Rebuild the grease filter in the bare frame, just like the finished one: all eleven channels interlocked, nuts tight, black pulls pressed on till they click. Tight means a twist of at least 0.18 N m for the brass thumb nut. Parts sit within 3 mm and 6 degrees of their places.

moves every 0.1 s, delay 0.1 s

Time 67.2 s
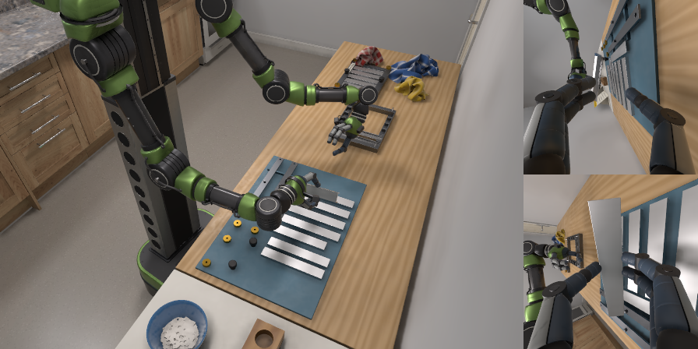C543 R540720474564555554482579441026t500479645i512522646m488522647e424697473 L562726531432519429527596501041t500530645i512471647m488471647e509688575

R524488552517502481500 L471491449472509516500
R518490540513502485500 L478492461479507512500
R512493528509501489500 L484495472485504509500
R506495516 L490496484
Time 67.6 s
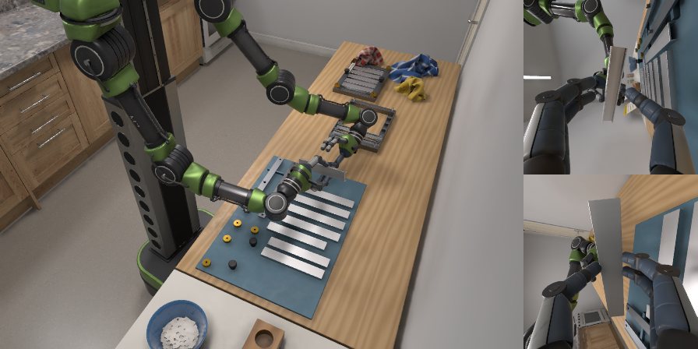C543 R548716491574530560499590457026t500479645i512522646m488522647e426696477 L553722515424485436508594468041t500530645i512471647m488471647e513684569

L494498492
hold
hold
hold
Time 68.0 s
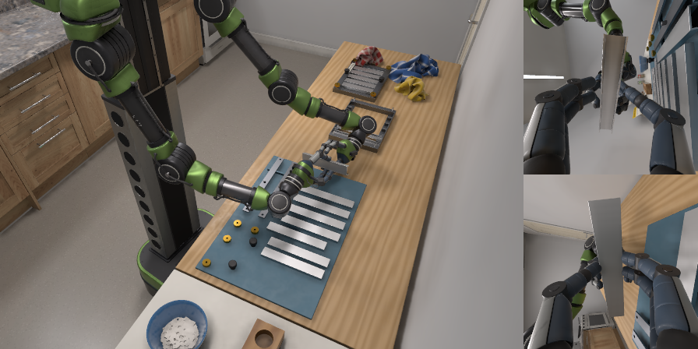C543 R550715495576523561503592461026t500479645i512522646m488522647e428696478 L551722511424477439504592461041t500530645i512471647m488471647e514683567

L496498497500501500500
Rt500514496i500486496m500486495 L493497494499502500500
L490495491499503500500
L487494489498503500500
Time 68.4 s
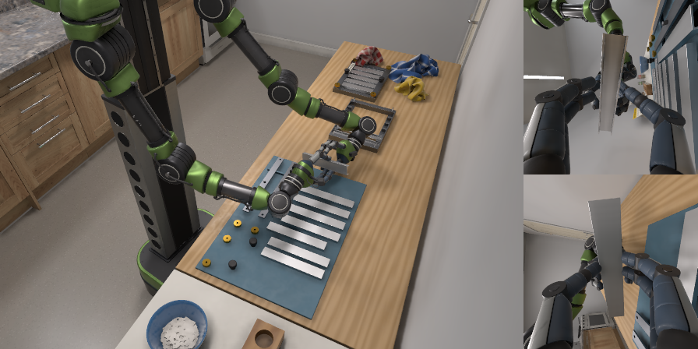C543 R550715495576523561504592461027t500478645i512522646m488522647e428696478 L550721510424477440503592461041t500530645i512471647m488471647e514683567

L488494490
L490496492
hold
L496498498
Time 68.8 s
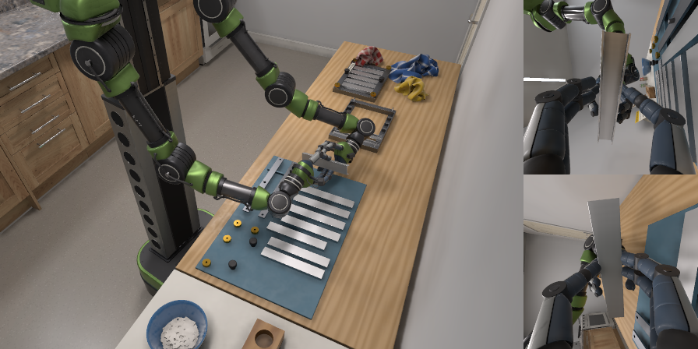C543 R550715495576523561504592461027t500478645i512521646m488522646e428696478 L547720507422476442502591459041t500530645i512471647m488471647e512685565

hold
Lt500497501i500505500m500505500
Lt500496501
Lt500495500i500505500m500505500
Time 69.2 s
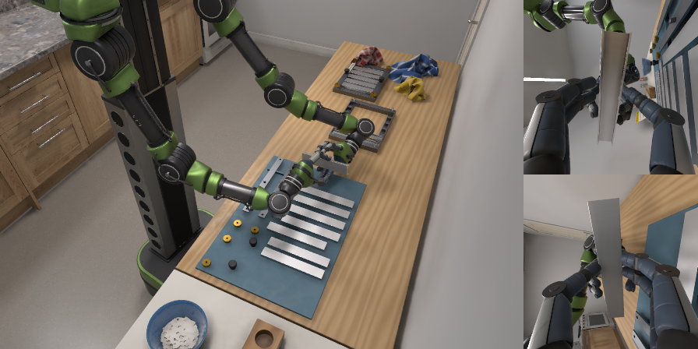C543 R550715495576523561503592461027t500478645i512521646m488522646e428696478 L546720507422476442502591459038t500529646i512473647m488473647e511685565

Lt500494500i500505500m500505500
Lt500494500i500505500m500505500
Lt500495500i500506500m500505500
Lt500496499i500503499m500503499
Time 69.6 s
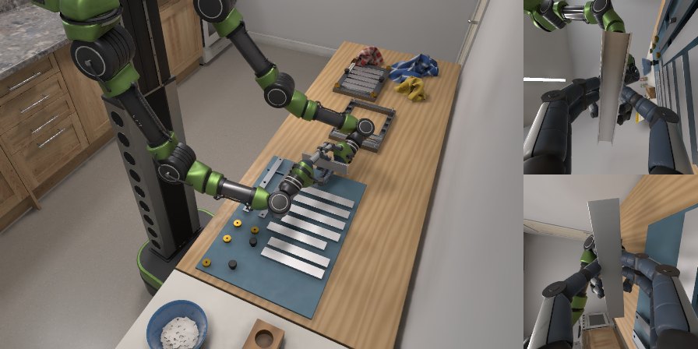C543 R550715495576523561504592461026t500478645i512521646m488522646e428696478 L546720507422476442502591459029t500524646i512477647m488477647e511685565

Lt500490496i500507497m500507497
Lt500484493i500512495m500512495
Lt500484494i500513496m500513496
Lt500484494i500513496m500513496
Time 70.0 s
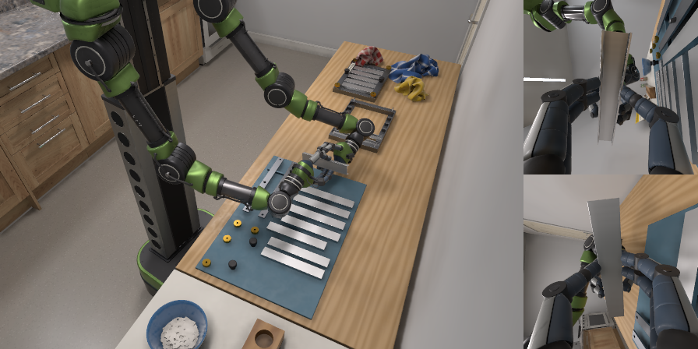C543 R550715495576523561504592461027t500478645i512521646m488522646e428696478 L546720507422476442502591459027t500522645i512478646m488478646e511685565

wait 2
Rt500508498i500494498m500493498
Rt500501500i500499500m500499500
Rt500499500i500502500m500502500
Rt500497500i500503500m500503500
Rt500496500i500504500m500504500
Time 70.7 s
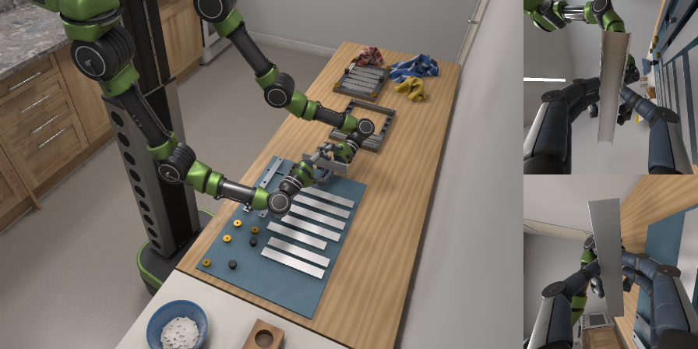C543 R550715495576523561504592461030t500476646i512523647m488524647e428696478 L546720507422476442502591459026t500522645i512478646m488478646e511685565

hold
Rt500497500
hold
Ri500501500m500501500
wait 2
R497499498 L500500502
R494499495499500501500 L503500505501500500500
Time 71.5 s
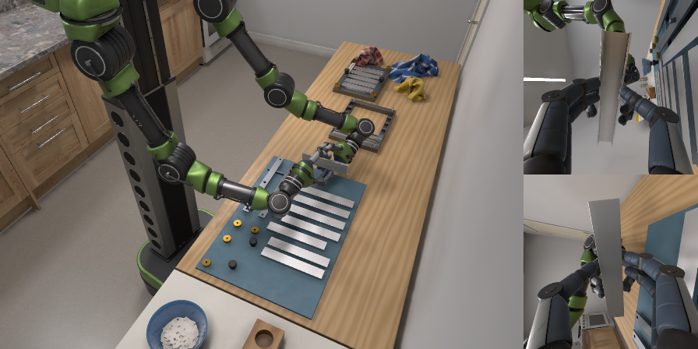C543 R550715495576523561503592461038t500472646i512527647m488527647e428696478 L546720507422476442502591459026t500522645i512478646m488478646e511685565

R489500485497500504500 L509502513504498498500
R485502474493499508500 L515503523509497495500
R480506459488499514500 L523504538515494491500
R477509447483498519500 L528505551521492488500
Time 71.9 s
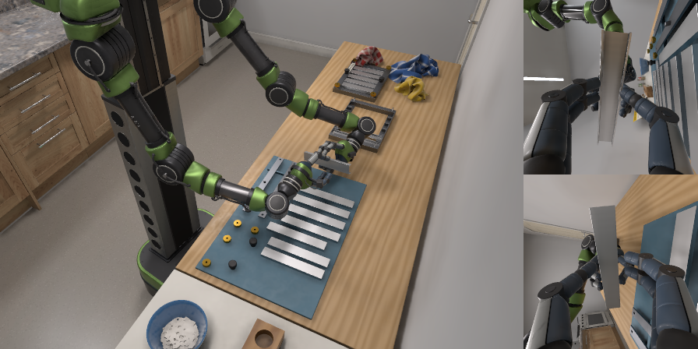C543 R547715491574529560499590457038t500472646i512527647m488527647e425697477 L550721511423481439505593464026t500522645i512478646m488478646e512685568

R475512436478498524500 L533506561526490486500
R475515429476498527500 L535506567530489484500
R475516426474498528500 L536507570532489483500
R475517424474498529500 L536506571532489482500
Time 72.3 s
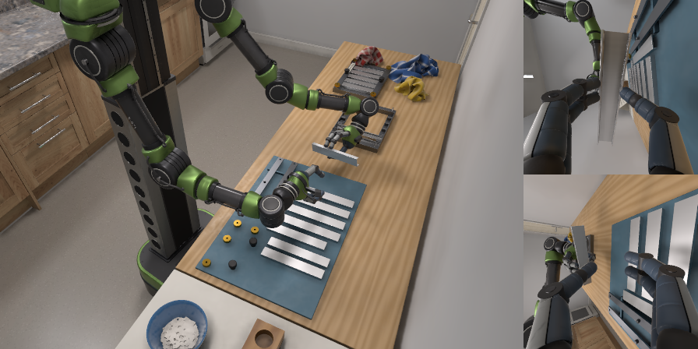C543 R541719474564554554483579441039t500472646i512527647m488527647e425696472 L559724527428506431519597488026t500522645i512478646m488478646e511686574

R475517424473497530500 L536506571533489482500
R475517424473497530500 L536505571533489482500
R474516425473497531500 L536503571533488482500
R474516426473498530500 L536501570533488482500
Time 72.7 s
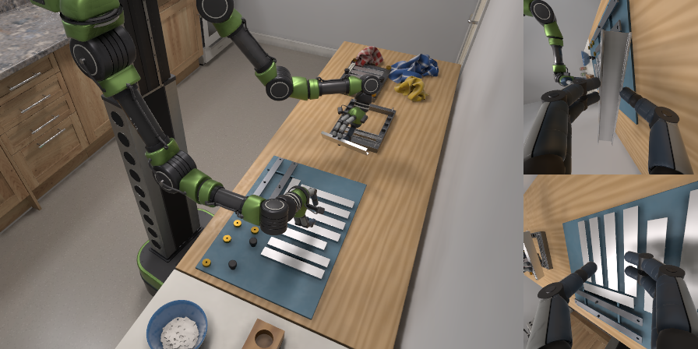C543 R533726451542583536465551422039t500472646i512527647m488527647e431692464 L571727549441542431536590524026t500522645i512478646m488478646e511686580

R476518431475498528500 L536500570533488482500
R479521438477498525500 L536501570533489482500
R483523451482498520500 L536504569533489482500
R488524466487498514500 L535507568533489482500
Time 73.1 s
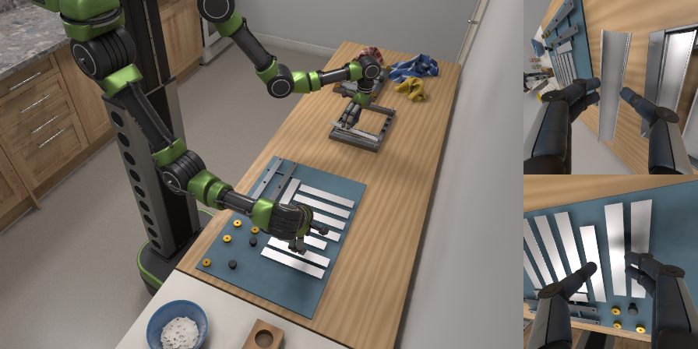C543 R526732428513598512456517412039t500472646i512527647m488527647e439684456 L583729571460573445546568557026t500522645i512478646m488478646e511686583

R492520480492499508500 L532513562531490483500
R495515491 L529517555528491485500
L522521543522493488500
R498504499 L515522530516495491500
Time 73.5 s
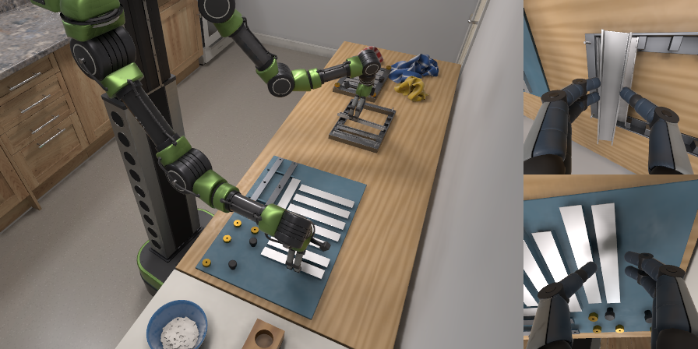C543 R523739419501600501456501410039t500472646i512527647m488527647e443680453 L594733591480593469547537580026t500522645i512478646m488478646e511686584

R499501500 L508519517
L504515508
hold
hold
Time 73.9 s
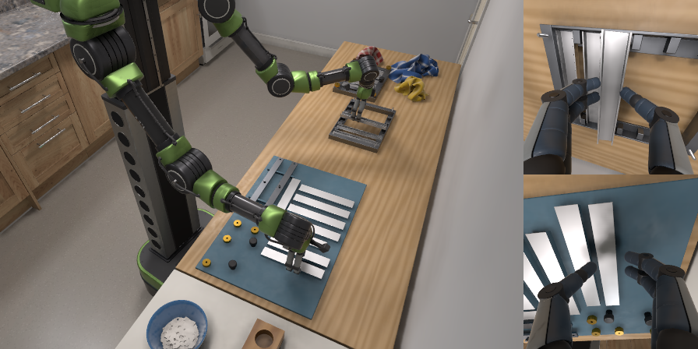C543 R522740419501600500456500410039t500472646i512527647m488527647e443680453 L598739599488597481546522586026t500522645i512478646m488478646e511686584

hold
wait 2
L498499500
R499501500
R499504500500500501500
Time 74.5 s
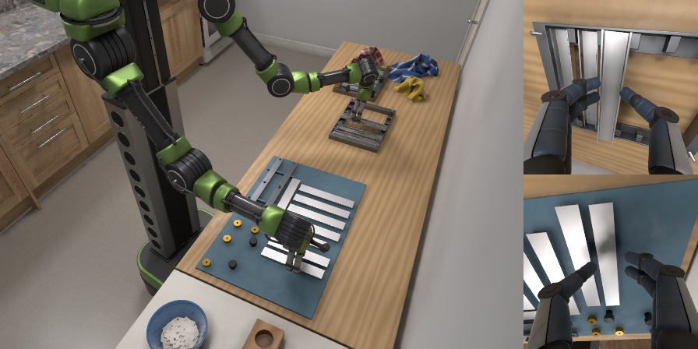C543 R522740419501600500456500410039t500472646i512527647m488527647e443680453 L599740600489598482546521586026t500522645i512478646m488478646e511686584

R499507500
R499511500
R499511500
R499510500
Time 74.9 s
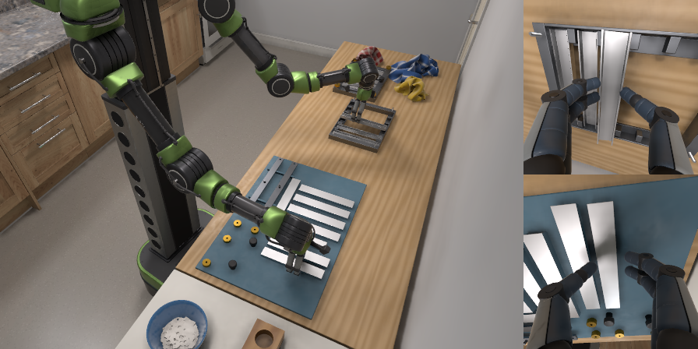C543 R523743419499600500456500410039t500472646i512527647m488527647e444680452 L599741600489598482546522586026t500522645i512478646m488478646e511686584

R498506498
R497503496
R495501494
R494500492
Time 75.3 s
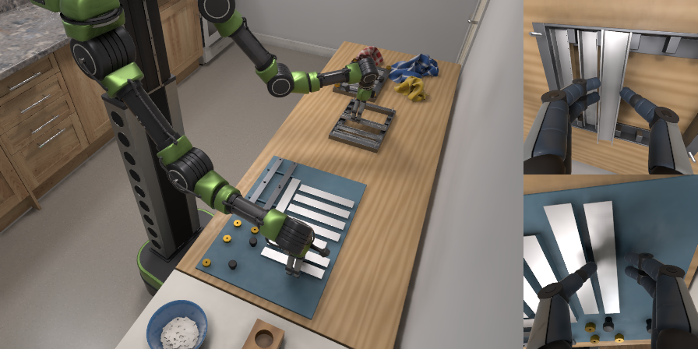C543 R522745418500600500456500410039t500472646i512527647m488527647e444679452 L599740600489598482546522586026t500522645i512478646m488478646e511686584

R494500491
R495500492
R496500494
hold
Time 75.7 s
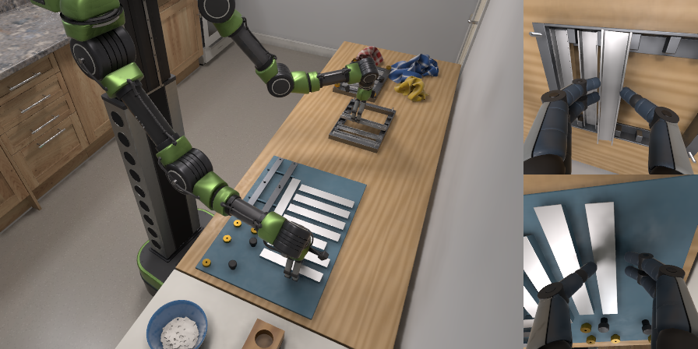C543 R521745416500600500456500410039t500472646i512527647m488527647e444679451 L599740600489598482546522586026t500522645i512478646m488478646e511686584

hold
hold
R498499500
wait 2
R499500502500501500500 L498500499499499498500
R500501504500502500500 L498502499498499496500
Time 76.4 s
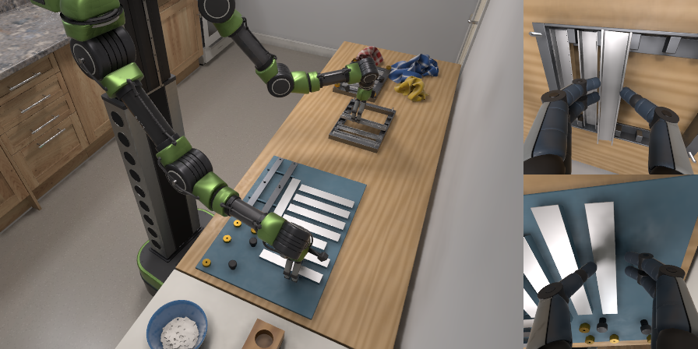C543 R521745415500600500456500410039t500471646i512527647m488527647e444679451 L599740600489598482546522586026t500522645i512478646m488478646e511686584

R501502506500503500500 L498505500497499496500
R501504506500503500500 L498506501498499496500
R500505504
R500505502 L497503501
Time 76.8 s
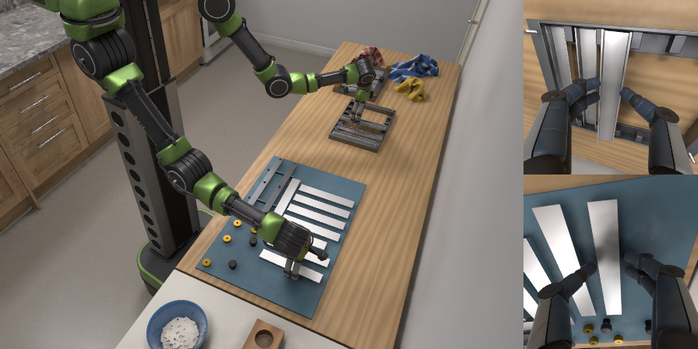C543 R522746417499600500454500411039t500471646i512527647m488527647e444679451 L599742600492598479546522586026t500522645i512478646m488478646e509687585

R499504501 L497501500500500500500t500485495i500514496m500514496
L497502500501500502500
L498502500502500503500
L500502500502500503500
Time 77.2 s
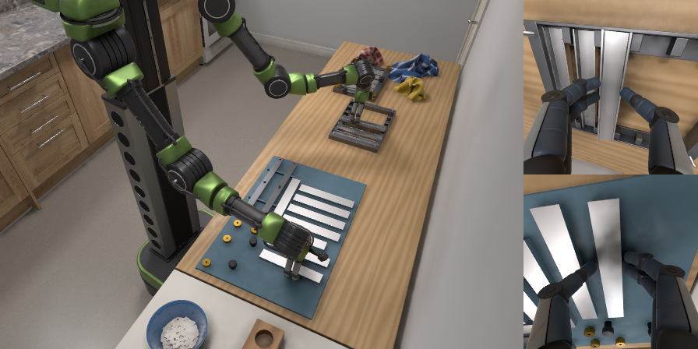C543 R522747417499600500453500412039t500471646i512527647m488527647e444679452 L598743600492598480545522586026t500522645i512478646m488478646e508688585

L500501500503500501500
L500501500504500499500
L499501499506500497500
L498503498507500496500
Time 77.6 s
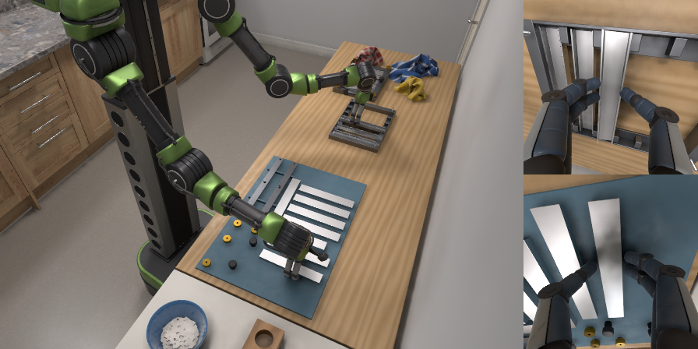C543 R522747417499600500453500412039t500472645i512527647m488528647e444679452 L598744600491598483545520587026t500522645i512478646m488478647e510687584

L498505499507500497500
L498507499505500498500
L499506500
L499505500
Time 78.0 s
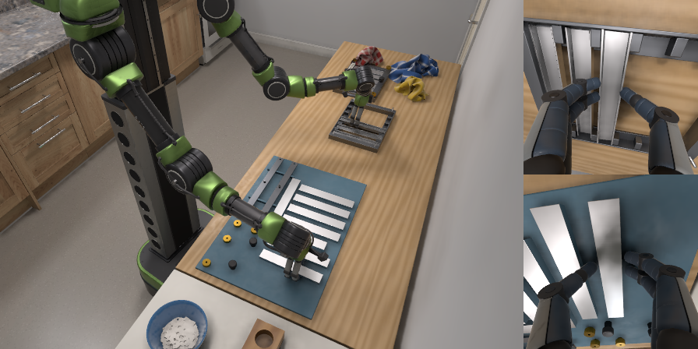C543 R522747417499600500453500412039t500472645i512527647m488527647e444679452 L598746600494599489545512588026t500522645i512478647m488478647e507688583

hold
hold
hold
Rt500504500i500496500m500496500 Lt500489497i500511497m500511497
Rt500505500i500495500m500495500 Lt500496499i500504499m500504499
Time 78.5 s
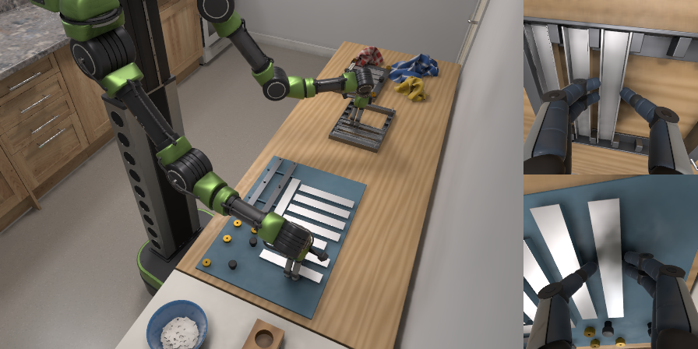C543 R522747417500600500453500412039t500472645i512527647m488527647e444679452 L598747600494599490546512588026t500522645i512478647m488478647e507689582

Rt500505500m500495500 Lt500501500i500499500m500499500
Rt500505500i500495500m500495500 Lt500502500i500498500m500498500
Rt500505500i500495500m500495500 Lt500503500i500497500m500497500
Rt500501500i500499500m500499500
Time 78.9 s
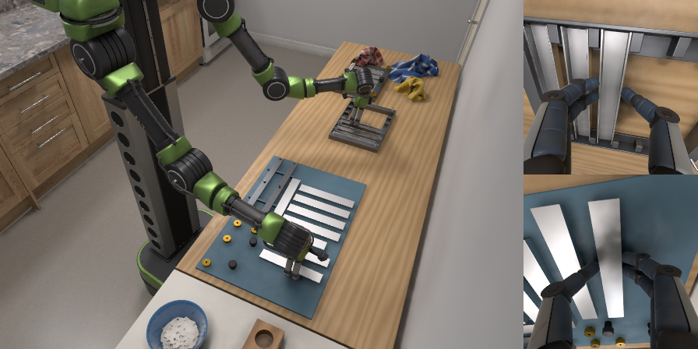C543 R522747417500600500453500412030t500476646i512523647m488523647e444679452 L598747600494599490546512588030t500523645i512476647m488476647e507689582

Rt500507497i500495498m500495498
Rt500513495i500491497m500491497
Rt500517494i500488496m500487496
Rt500515495i500488496
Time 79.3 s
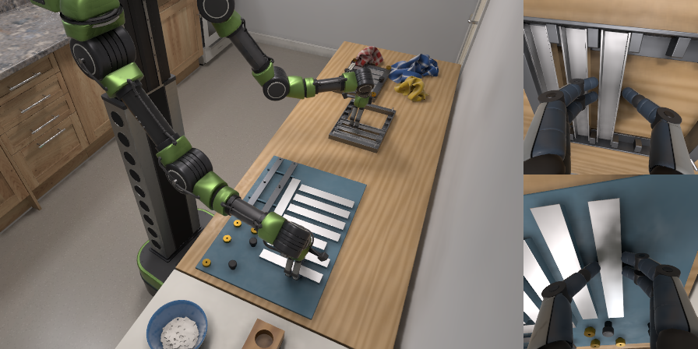C543 R522747417499600500453500412027t500477645i512522646m488522646e444679452 L598747600494599490545512588034t500525645i512474647m488474647e507689582

Rm500487496
Ri500487496
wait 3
Lm500499500
L499498499
Lm500498500
hold
hold
R498498500 L499498499
R498496500 L499495500
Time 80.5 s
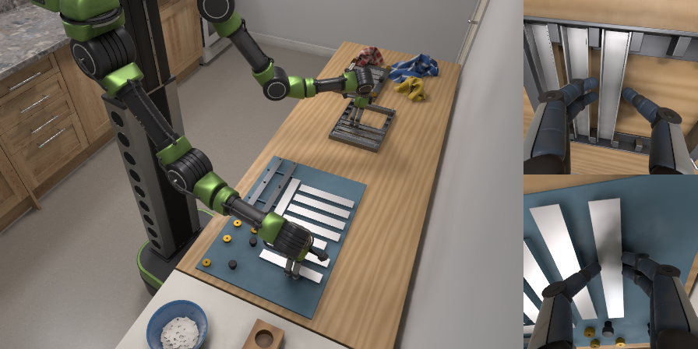C543 R522747417499600500453500412027t500478645i512522646m488522646e444679452 L598747600494599490545512588034t500525645i512474647m488474647e507688582

R499489500 L498490499
R500482501 L498484499499500500500t500503500i500497500m500496500
R502473506502500498500 L495477494497501501500t500504500m500497500
R504467514505500495500 L492470487493502503500t500504500m500498500
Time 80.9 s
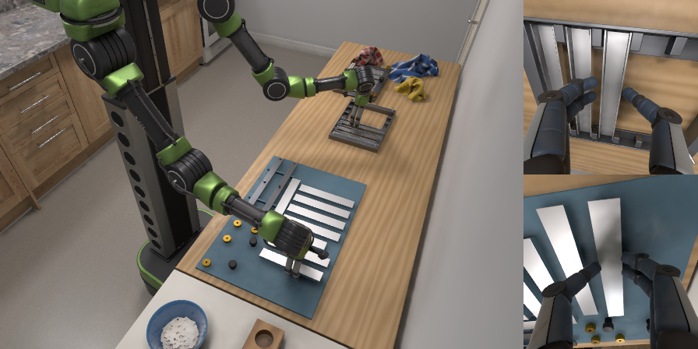C543 R522744417499600500453500412027t500478645i512522646m488522646e444680452 L598744599494599489545512588037t500527645i512473647m488472647e507689582

R509465526509500491500 L486467476486504507500
R514466538513500488500 L481467464480505511500
R519471549517500485500 L476470453473507514500
R523475557519501482500 L472474445469508516500
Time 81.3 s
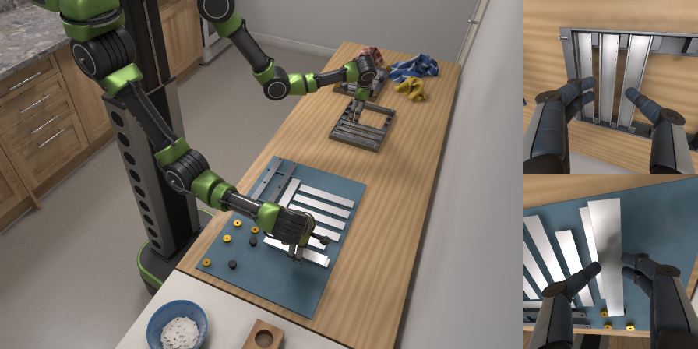C543 R525734426509599509454512412027t500478645i512522646m488522646e441682454 L594735591486596476547528584042t500530645i512471647m488471647e508688583

R525482563522501480500 L469481440466509518500
R526487566523501479500 L468487437464509519500
R527489567523500478500 L467492436464509519500
R527490567523500478500 L467495435463508519500
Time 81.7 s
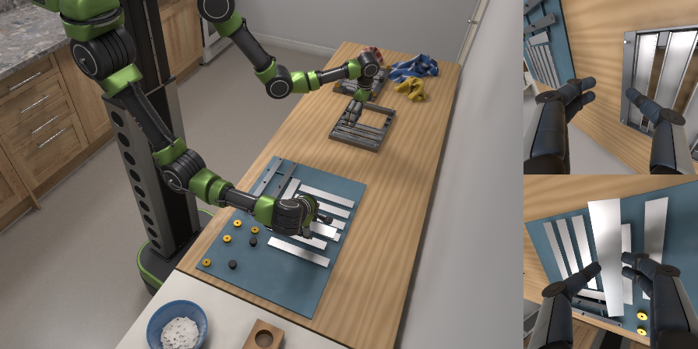C543 R534728446528591531459540418027t500478645i512522646m488522646e438687459 L585729572467578447546562563042t500530645i512471647m488471647e510687583

R527488567523501478500 L467497435463508519500
R527487566523501478500 L467497435463508519500
R527485566523501478500 L467495434463509519500
R527484566523501478500 L466493433463509519500
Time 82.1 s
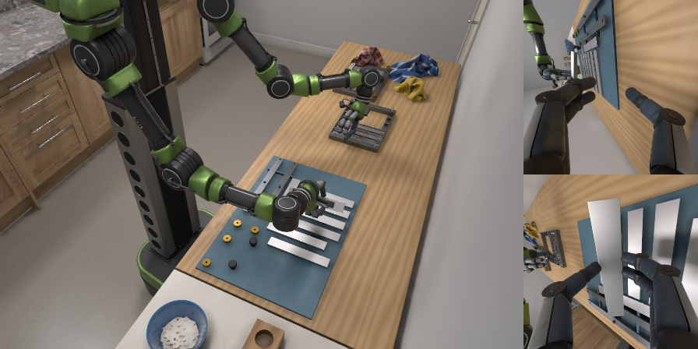C543 R544724467547572550471567431027t500478645i512522646m488522646e435690466 L575728552448545427535589530042t500530645i512471647m488471647e511686582

R527484567523501478500 L466491433464508519500
R527485566523501479500 L466490434464508518500
R525486560521501481500 L469490439467507517500
R521488552518501483500 L473491446471506515500
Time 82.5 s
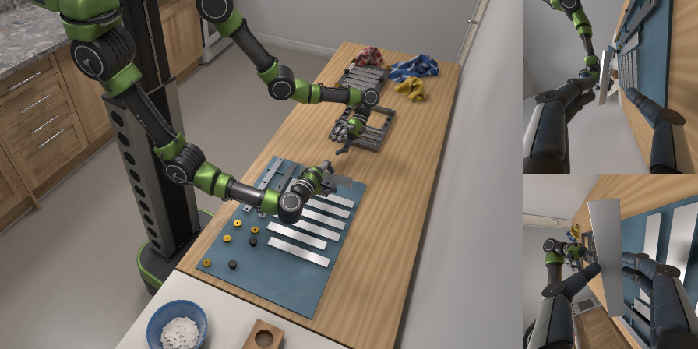C543 R553719488561546565488586450027t500478645i512522646m488522646e436691472 L565724531436504424517598491042t500530645i512471647m488471647e513685578

R516491539514501487500 L479493459478504512500
R510493528510501491500 L484495471485503508500
R505495516 L490496483
R501496508503500497500 L493498492496500502500
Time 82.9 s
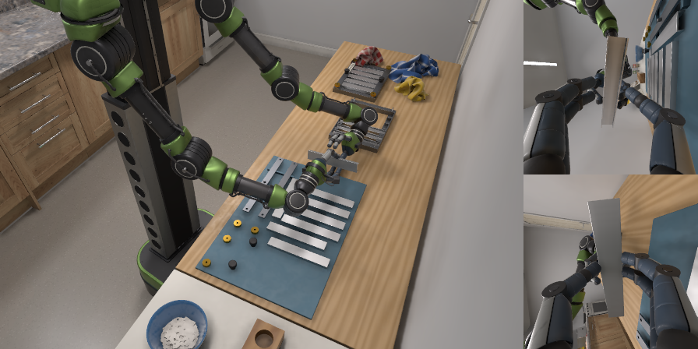C543 R559716501567527569500593464027t500478645i512522646m488522646e441689475 L559722519433478429504594467042t500530645i512471647m488471647e516682572

L496498496
hold
L498499499500500500500
hold
hold
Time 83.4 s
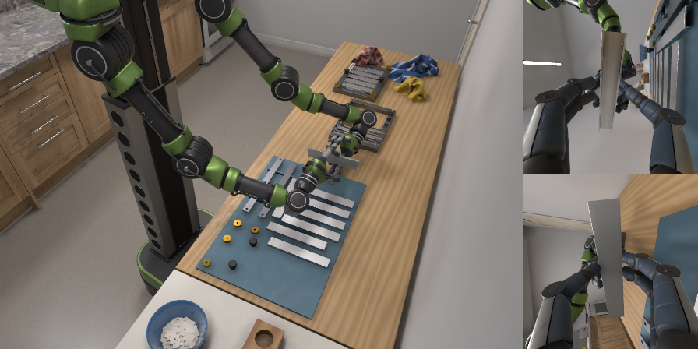C543 R559716502567524570502594465027t500478645i512522646m488522646e443688476 L558722517433476430503594465042t500530645i512471647m488471647e516682571

L496497498500501500500
L493496495499502501500
L489495492
L487494490498503501500
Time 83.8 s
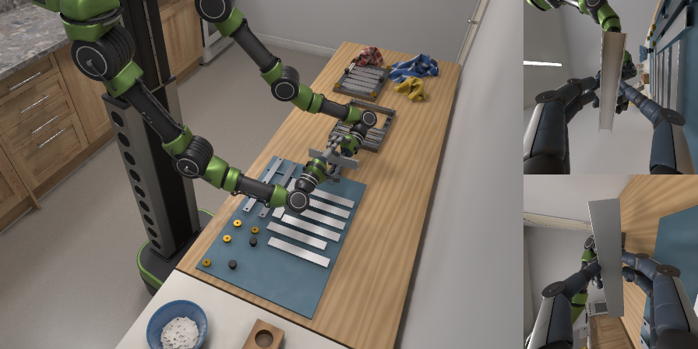C543 R559716502567525570502594465027t500478645i512522646m488522646e443688476 L557721517433476430502594465042t500530645i512471647m488471647e516682571

L487494491
L490495492
hold
hold
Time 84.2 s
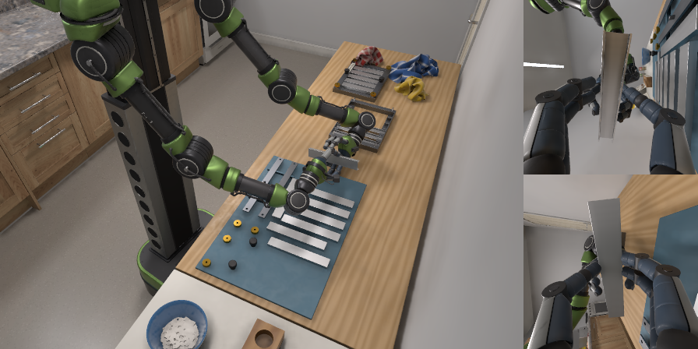C543 R559716502567525570502594465027t500478645i512522646m488522646e443688476 L554720514431474432501593464042t500530645i512471647m488471647e513684570

hold
Lt500496500i500505500m500505500
hold
Lt500495500i500506500m500505500
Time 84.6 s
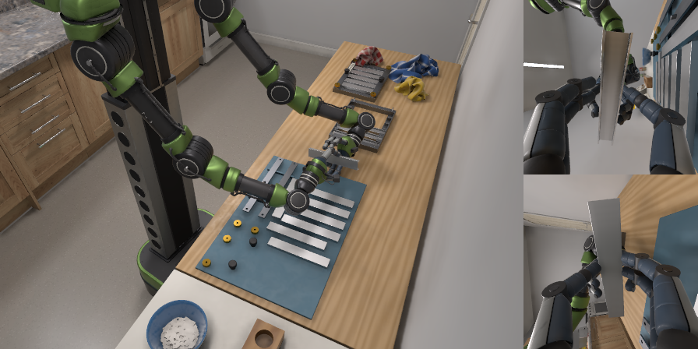C543 R559716502567525570502594465027t500478645i512522646m488522646e443688476 L554720513431474433500593463040t500529645i512472647m488471647e513684570

Lt500496500i500506500m500506500
Lt500496500i500506500m500505500
Lt500498500i500502500m500506500
Lt500498499i500503499m500502499
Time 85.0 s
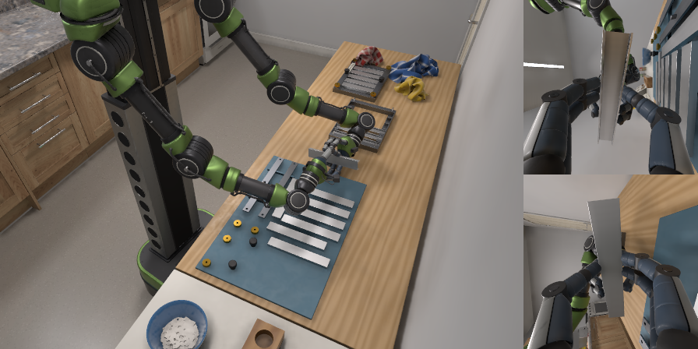C543 R559716502567525570502594465027t500478645i512522646m488522646e443688476 L554720513431474433500593463029t500525646i512478647m488478647e513684570

Lt500491497i500507497m500506497
Lt500485495i500512496m500511496
Lt500484494i500513496m500512496
hold
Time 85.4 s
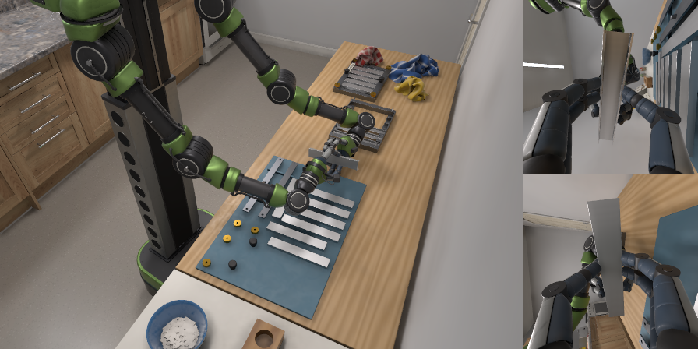C543 R559716502567525570502594465027t500478645i512522646m488522646e443688476 L554720513431474433500593463027t500523645i512479646m488479646e513684570

Lt500485495
Li500513496
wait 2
Rt500507498i500494498m500493498
Rt500501500i500499500m500499500
Rt500498500i500501500m500502500
Rt500497500i500503500m500503500
Rt500497500i500504500m500504500
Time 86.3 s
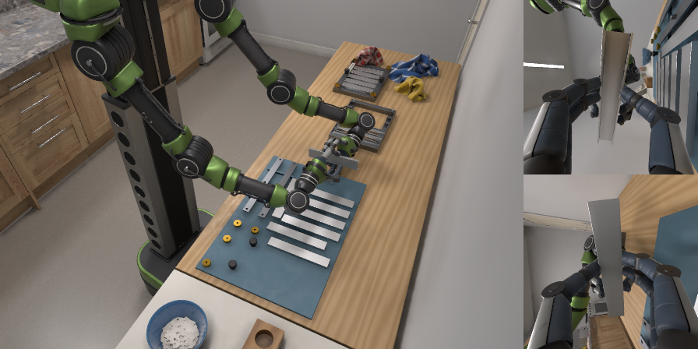C543 R559716502567524570502594465029t500477645i512523647m488523647e443688476 L554720513431474433500593463026t500523644i512479646m488479646e513684570

hold
Rt500498500
Rt500498500
hold
Rt500498500
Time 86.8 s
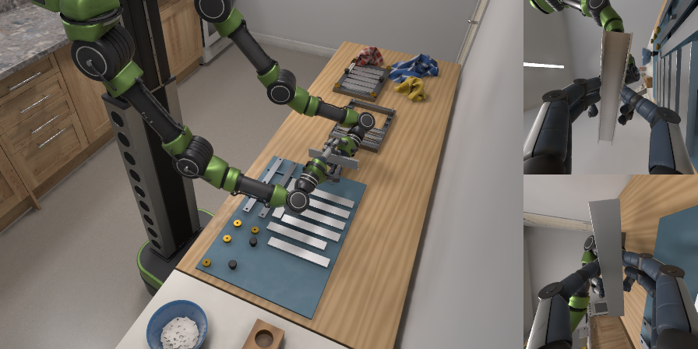C543 R559716502567525570502594465038t500472645i512527647m488527647e443688476 L554720513431474433500593463026t500523644i512479647m488479646e513684570

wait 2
R497499498 L500499502
R495499495499500501500 L502500505501500500500
R490500486496500503500 L508501515504499498500
R485501475492500507500 L514503525509498496500
R479504461486499512500 L522504540515496492500
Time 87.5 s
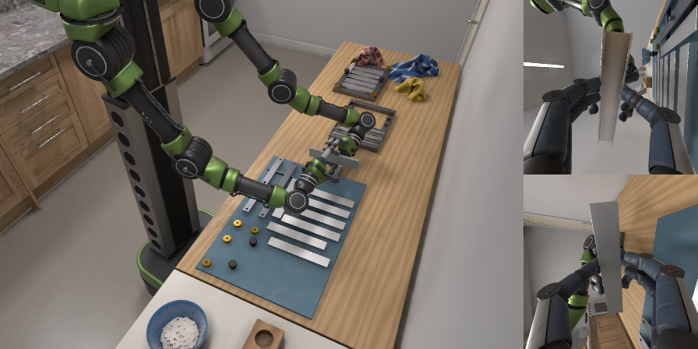C543 R558716501567526570501593464038t500471645i512527647m488527647e441689476 L555720515431475432500593464026t500523644i512479647m488479646e514684570

R475508448481499517500 L528505553522494488500
R472511438477499521500 L531505564527493485500
R471514433474499524500 L533506569530492484500
R470515429472499526500 L534506572532492483500
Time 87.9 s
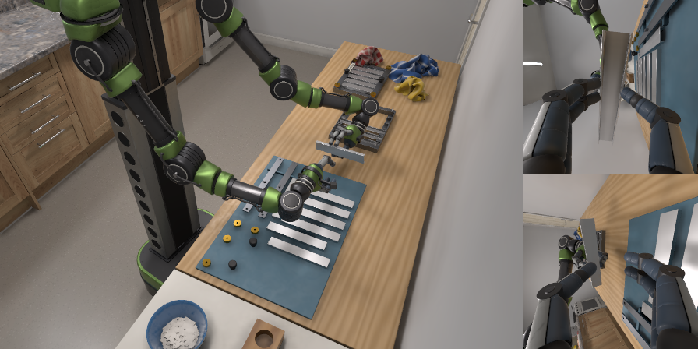C543 R552718487560547564488585449039t500471645i512527647m488527647e436691472 L563723529433496426512598484026t500523644i512479647m488479646e514684576

R471516428471499526500 L535506573532492483500
R471516427470499527500 L535505573533492483500
R470516428470499527500 L535504573533492483500
R470515428470499527500 L535503572533491483500
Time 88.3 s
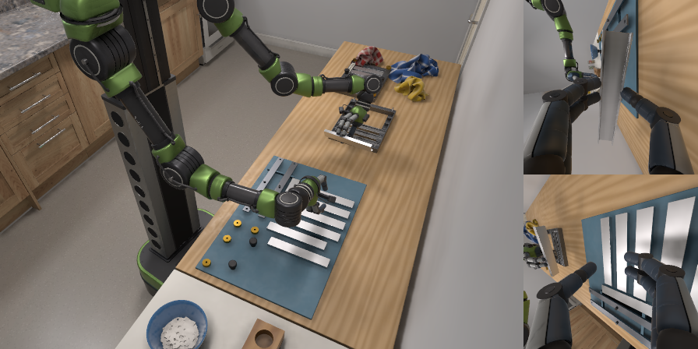C543 R542725465543578546469560426039t500471645i512527647m488527647e436690466 L574726551443532425529594518026t500523644i512479647m488479646e515683583

R470516429471499527500 L535501572533491482500
R473518434473499525500 L535501572533492482500
R476520442475499523500 L535501572534492482500
R481523455480499518500 L535503571534492483500
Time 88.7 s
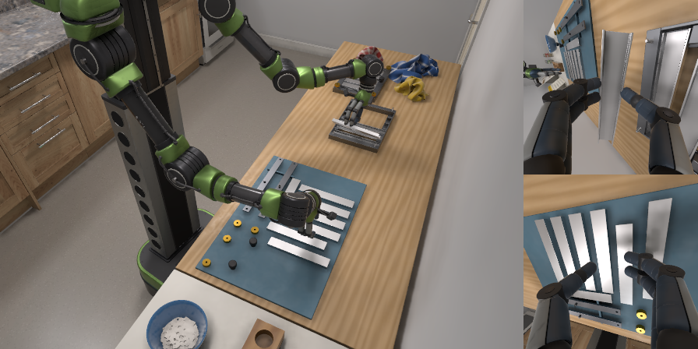C543 R533730442517597519458525413039t500471645i512527647m488527647e441685460 L586728574459566437541575552026t500523644i512479646m488479646e516682587

R486523469486499513500 L534506570533492483500
R491520482492499507500 L532512565531493484500
R495514491 L528517558528493485500
R497508497 L522521545522495488500
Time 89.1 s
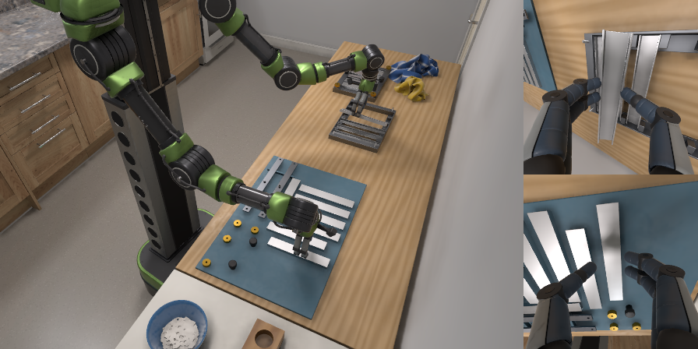C543 R528738430501600502456502410039t500471645i512527647m488527647e445681457 L597731596477589461546545577026t500523644i512479646m488479646e517681589

R498504499499500500500 L515522532516496491500
L508519518510498494500
L503514509
L500508503
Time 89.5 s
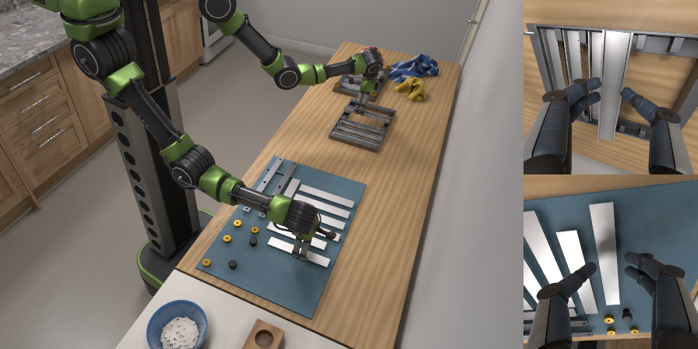C543 R528740429500600500456500410039t500471645i512527647m488527647e445681457 L604738609488597479545524586026t500523644i512479646m488479646e517681589

hold
hold
hold
hold
